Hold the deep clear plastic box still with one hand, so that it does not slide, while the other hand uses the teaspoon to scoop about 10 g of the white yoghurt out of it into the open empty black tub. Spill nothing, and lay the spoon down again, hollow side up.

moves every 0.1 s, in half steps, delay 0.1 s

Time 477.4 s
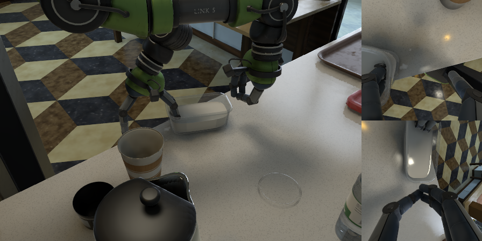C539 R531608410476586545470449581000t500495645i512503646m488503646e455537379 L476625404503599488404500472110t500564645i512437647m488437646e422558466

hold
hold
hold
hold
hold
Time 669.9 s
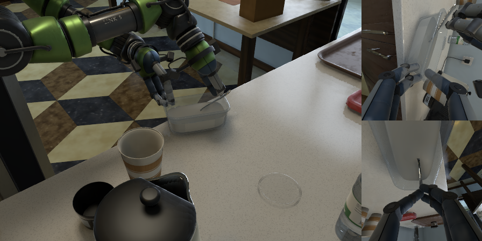C539 R519610418541589518465497594000t500495645i512504647m488504646e417556377 L487617418547555431531416455006t500514645i512487646m488495645e384554479

hold
hold
hold
hold
hold
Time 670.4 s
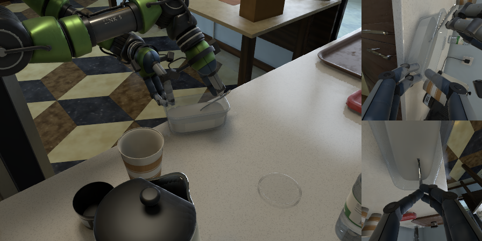C539 R519610418541589518465497594000t500495645i512504647m488504646e417556377 L487617418547555431531416455006t500514645i512487646m488495645e384554479

hold
hold
hold
hold
hold
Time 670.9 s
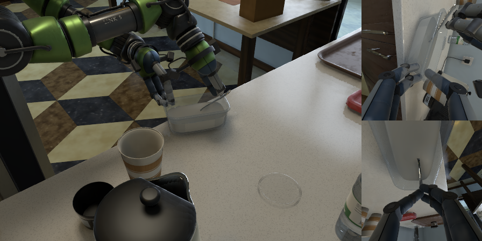C539 R519610418541589518465497594000t500495645i512504647m488504646e417556377 L487617418547555431531416455006t500514645i512487646m488495645e384554479

hold
hold
Rt500499500i500501500m500501500
Rt500493500i500507500m500506500
Rt500488500i500511500m500511500
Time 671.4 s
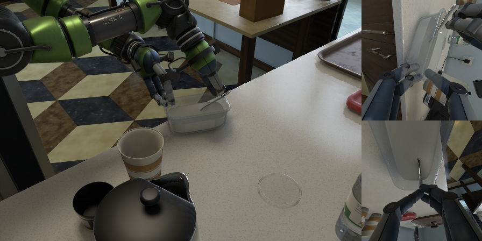C539 R519610418541589518465497594000t500495645i512504647m488505646e417556377 L487617418547555431531416455006t500514645i512487646m488495645e384554479

Rt500488500i500511500m500511500
hold
hold
hold
hold
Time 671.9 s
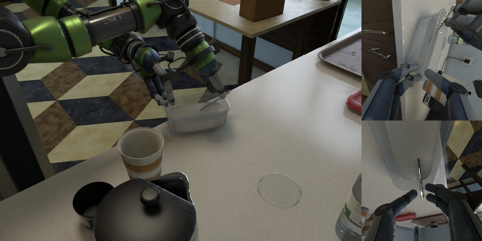C539 R519610418541589518465497594016t500482645i512516647m488516646e417556377 L487617418547555431531416455006t500514645i512487646m488495645e384554479

hold
hold
hold
hold
R495508497498500499500
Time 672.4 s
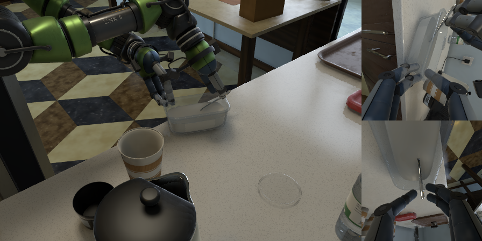C539 R519610418541589518465497594017t500482645i512516647m488516646e417556377 L487617418547555431531416455006t500514645i512487646m488495645e384554479

R491516496496498498500
R493518496 Lt500495499i500504499m500501499
R496512498
R500508500
R502504501
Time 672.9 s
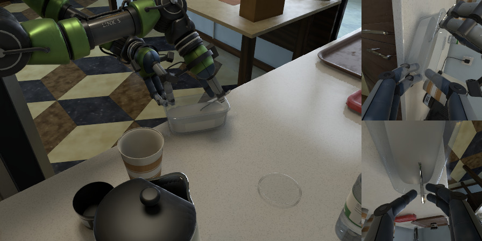C539 R518613417541589517464499593017t500482645i512516647m488516646e416556377 L487617418547555431531416455006t500514646i512487646m488495645e384554479

R502504501
hold
hold
R498502499
Rt500500501i500501501m500500501
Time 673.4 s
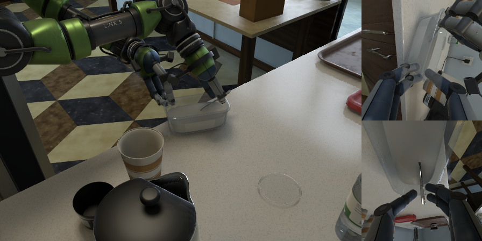C539 R518614417541589517464499593017t500482645i512516646m488516646e417556377 L487617418547555431531416455006t500514646i512487646m488496645e384554479

Ri500502501
hold
hold
hold
Ri500502500
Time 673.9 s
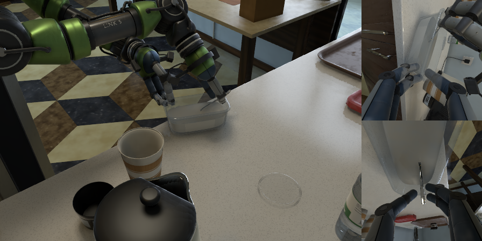C539 R518614417541589517464499593016t500482646i512516647m488516647e417556377 L487617418547555431531416455006t500514646i512487646m488496645e384554479

hold
Ri500503500
Rt500506500i500496500m500495500
hold
Rt500506500m500495500
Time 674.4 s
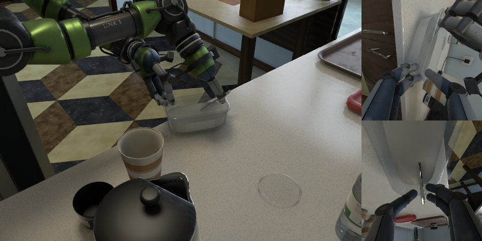C539 R518614417541589517464499593016t500483646i512516646m488516647e417556377 L487617418547555431531416455006t500514646i512487646m488496645e384554479

R498502499t500506500i500495500m500495500
Rt500506500i500495500m500495500
Rt500506500i500495500m500495500
Ri500495500m500495500
Ri500495500m500494500
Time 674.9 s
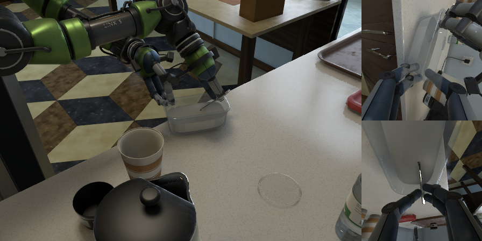C539 R519614418542589517464499593000t500493646i512509647m488510647e417556377 L487617418547555431531416455006t500514646i512487646m488496645e384554479

Rt500504498i500498499m500497499
Rt500506497i500497498m500495498
Ri500496498
Rt500507497i500495498m500494497
Rt500508497i500494498
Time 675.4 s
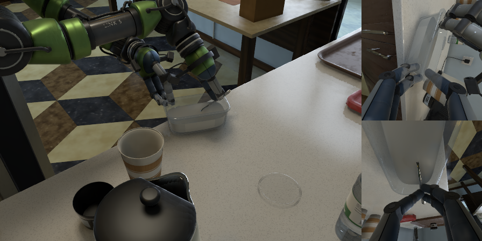C539 R518614418541589517464499593000t500496645i512506646m488507647e417556377 L487617418547555431531416455006t500514646i512487646m488496645e384554479

Rm500493497
Rt500509496i500493497m500492497
hold
Rt500511495i500491497m500491496
hold
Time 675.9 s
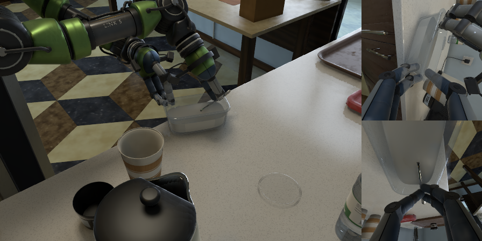C539 R518614417541589517464499593000t500497645i512506646m488507647e417556377 L487617418547555431531416455006t500514646i512487646m488496645e384554479

Rt500512494i500490496m500489495
hold
hold
R496500498501500498500
R496498498502500496500
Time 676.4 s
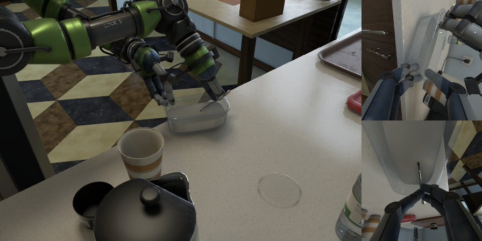C539 R518614417541589517464499593000t500497645i512506646m488507647e417556377 L487617418547555431531416455006t500514646i512487646m488496645e384554479

R495496497503500495500
R495494497503500495500t500509496i500493497m500492497
R495494497504500493500
R496494498504500493500
R498496499504500493500
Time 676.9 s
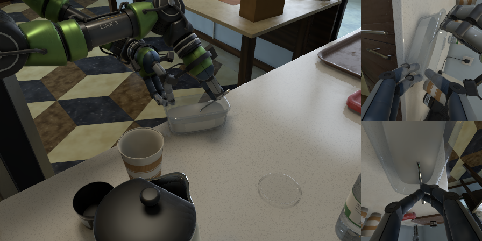C539 R518613417544588518464498593000t500497645i512506646m488507647e415556376 L487617418547555431531416455006t500514646i512487646m488496645e384554479

R502496501503500495500
R504494502503500495500
R504494502504500493500
R504494500504500493500 Lt500494497i500503499
R506494501504500493500
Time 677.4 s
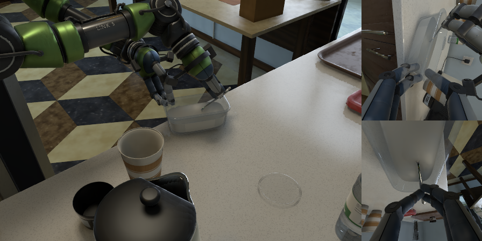C539 R519612418548585520464498593000t500497645i512506646m488507647e414557375 L487617418547555431531416455006t500514646i512487646m488496645e384554479

R505494503504500493500
R505494503504500491500
R505494503504500491500
R505494503504500491500
R504494502504500493500
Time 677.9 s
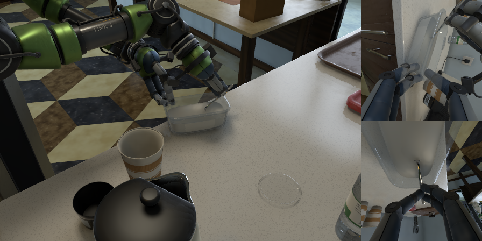C539 R520611418553582523464497593000t500497645i512506646m488507647e413557375 L487617418547555431531416455005t500514645i512487646m488496645e384554479

R504496502504500493500
R504496502
R504498502
R504498502
R504500502499500502500
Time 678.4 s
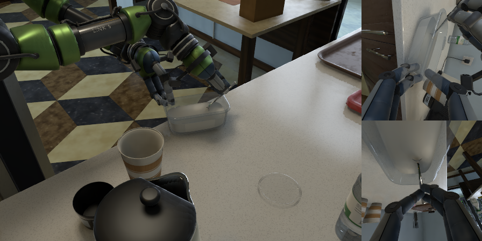C539 R522610419556579524464497593000t500497645i512506646m488507647e412557374 L487617418547555431531416455005t500514645i512487646m488496645e384554479

R504502502
R502502501498500504500
hold
hold
hold
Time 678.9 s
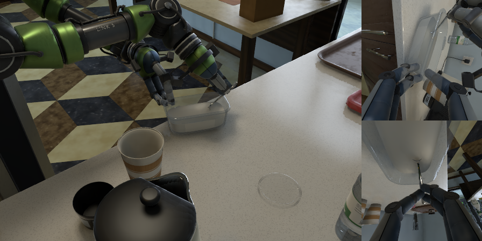C539 R523610419555580524464497593000t500497645i512506646m488507647e414557375 L487617418547555431531416455005t500514645i512487646m488496645e384554479

hold
R500500500
hold
hold
Rt500508495m500493496
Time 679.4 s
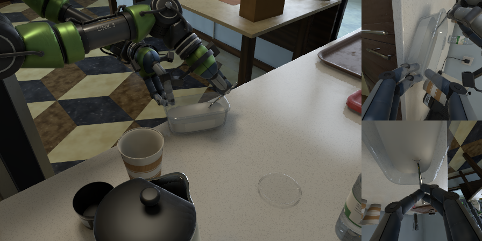C539 R523610419554580524464497593000t500497645i512506646m488507647e414557376 L487617418547555431531416455005t500514645i512487646m488496645e384554479

R498500499t500503497i500497498m500497497
Rt500493500i500505500m500504499
Rt500486500i500510500m500509500
Rt500486501i500510501m500510501
hold
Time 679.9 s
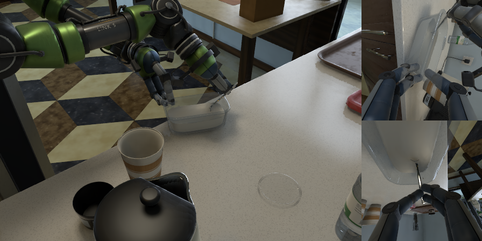C539 R523610419555580524464497593000t500492645i512509646m488509646e414557376 L487617418547555431531416455005t500514645i512487646m488496645e384554479

hold
hold
Ri500501500
hold
hold
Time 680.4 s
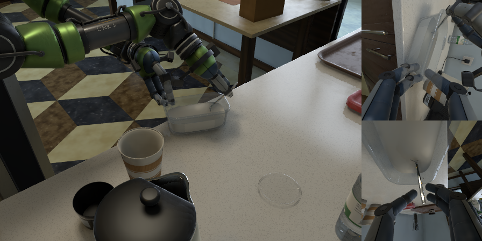C539 R523610419555580524464497593017t500482645i512516647m488516647e414557376 L487617418547555431531416455005t500514645i512487646m488496645e384554479

hold
hold
R504496502492500498500
R506494505483500498500
R509492509480500499500
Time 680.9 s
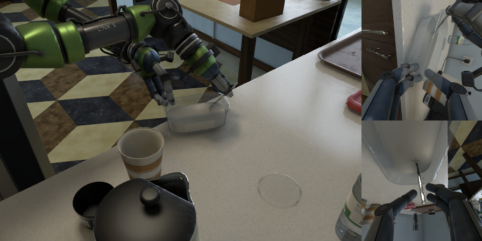C539 R523610419555581523464498593017t500482645i512516647m488516647e414556376 L487617418547555431531416455005t500514645i512487646m488496645e384554479

R508494506483500498500
R506500505489498499500
R504506502
R504506500
R503506499
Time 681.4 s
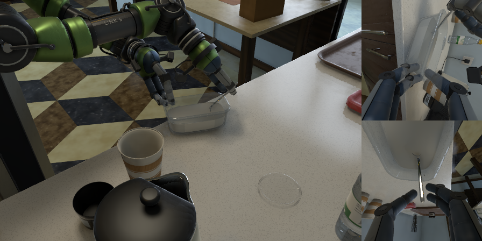C539 R525610421555582514463509593017t500482645i512516647m488516647e418555379 L487617418547555431531416455005t500514645i512487646m488496645e384554480

hold
R498502499
hold
hold
hold
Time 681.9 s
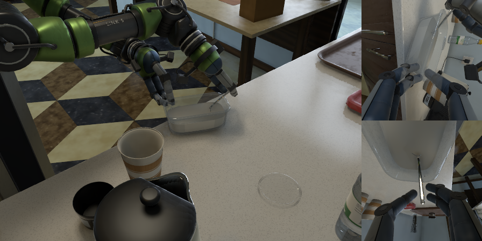C539 R526611421555582514463509593017t500482645i512516647m488516647e419555380 L487617418547555431531416455005t500514645i512487646m488496645e384554479

Rt500505500i500494500m500495500
hold
Rm500495500
Rt500505500i500494500m500495500
Rt500505500i500494500m500495500
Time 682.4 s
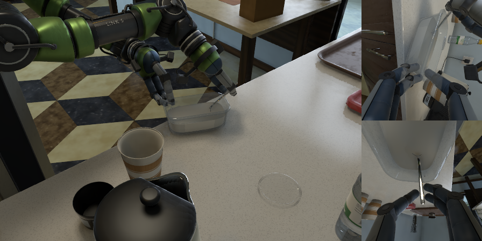C539 R526611421555582514463509593008t500487645i512512647m488512647e419555380 L487617418547555431531416455005t500514645i512487646m488496645e384554479

Rt500499500i500499500m500495500
Rt500503498i500497498m500498498
Rt500506497i500495497m500496498
Rt500508497m500497498
Ri500495498
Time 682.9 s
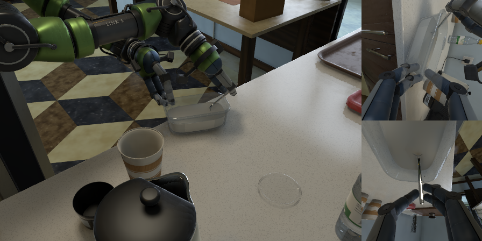C539 R526611421555582514463509593005t500487645i512510647m488510646e419555380 L487617418547555431531416455005t500514645i512487646m488496645e384554479

Rm500496498
hold
Rm500495498
hold
hold
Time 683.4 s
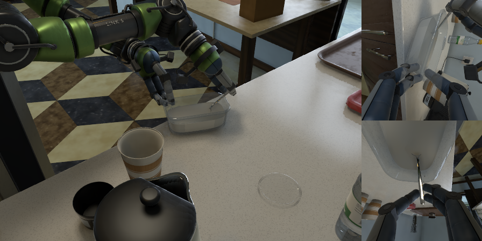C539 R526611421555582514463509593004t500488645i512510647m488510646e419555380 L487617418547555431531416455005t500514645i512487646m488496645e384554479

hold
hold
hold
R498498499
R498496499
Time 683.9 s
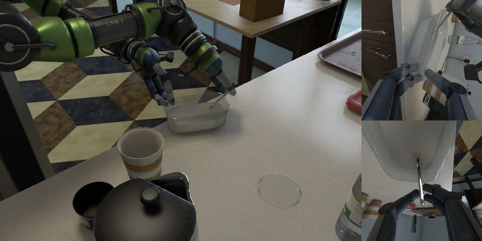C539 R526611421555582514463509593004t500488645i512510647m488510646e419555380 L487617418547555431531416455005t500514645i512487646m488496645e384554479

R498494499
R498492499499502502500
R498492499498502504500
R497492501496502507500
R498492499497500510500
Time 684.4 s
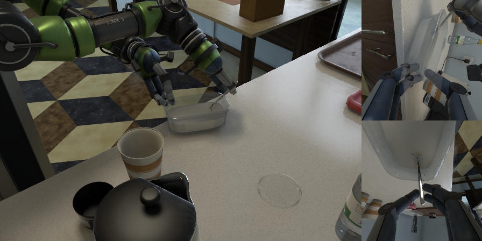C539 R526610421554583513464509593004t500488645i512510647m488510646e419555380 L487617418547555431531416455005t500514645i512487646m488496645e384554479

R500492500497500510500
R500494500497502510500
R498496499496502509500
hold
R498498499498500504500
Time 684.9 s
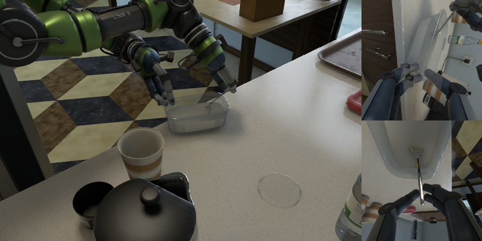C539 R526609421548587511464508593004t500488645i512510647m488510646e422554382 L487617418547555431531416455005t500514645i512487646m488496645e384554479

hold
hold
hold
Lt500495499
Rt500507497i500494497
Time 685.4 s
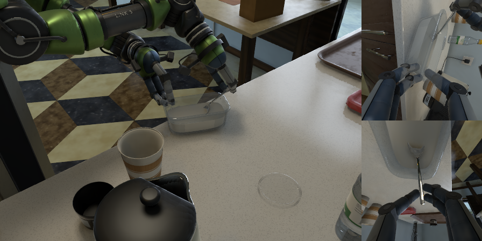C539 R526609421547588510464509593004t500488645i512510647m488510646e423553382 L487617418547555431531416455005t500514645i512487646m488496645e384554479

Rm500494498
hold
Rt500507497
Ri500493498
hold
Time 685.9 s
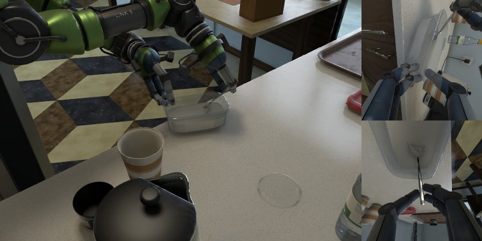C539 R526609421547588510464509593004t500489645i512510646m488510646e423553382 L487617418547555431531416455006t500514646i512487646m488496645e384554479

hold
hold
hold
R487498494502500501500
R479496488504500502500
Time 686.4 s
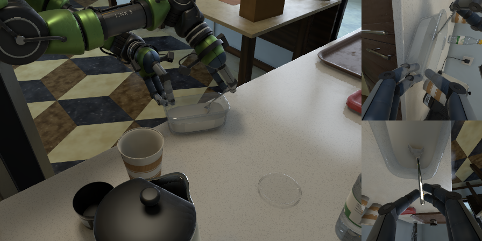C539 R526609421547588510464509593004t500489645i512510647m488510646e423553382 L487617418547555430531416455006t500514646i512487646m488496645e384554479

R472498484505498504500
R472498484505498504500
R474502485505500504500
R476504486505500504500
R475508488505500504500t500503500
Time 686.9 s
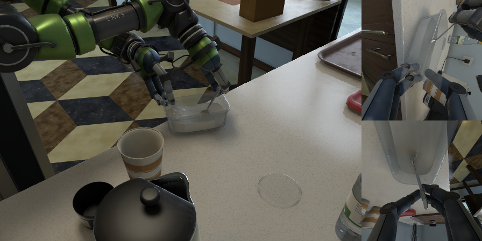C539 R521609418544589513463505593000t500494643i512505645m488506645e418555379 L487617418547555431531416455006t500514646i512487646m488496645e384554479

R477508489505500504500t500497503i500500502m500501502
R478510489504500506500t500499503m500499502
R480510490503498508500t500500502
R482510491502498510500t500502500i500498499m500499500
R483512494502498510500t500506497i500494497m500496498
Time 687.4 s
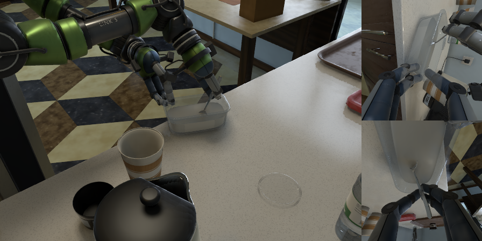C539 R517611416541590516463501593000t500493645i512505647m488506647e415556376 L487617418547555431531416455006t500514646i512487646m488496645e384554479

R485510495499498511500t500507497m500494498
R487508496497498512500t500507496i500494497m500494497
R490504497496500513500
R496500498494500517500
R502496501492500521500t500506498
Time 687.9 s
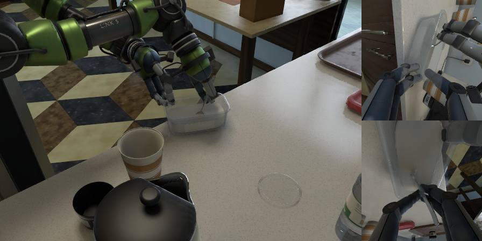C539 R513614415532593516461498592000t500496644i512503646m488503646e416556376 L487617418547555431531416455006t500514646i512487646m488496645e384554479

R504494502490500524500
R505492503490500524500
R506490501490500524500
R505488503489500526500
R505486503489500526500
